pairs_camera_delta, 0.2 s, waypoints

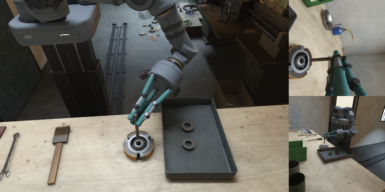R -26 68 557, -55 75 -36, 23 -28 -93, 16. Camera 568, -5 -73 -68

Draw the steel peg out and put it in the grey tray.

position x=+8 y=+1 z=-3 rotation rx=+0.4 ry=+0.2 rz=-1.0 grip=-16
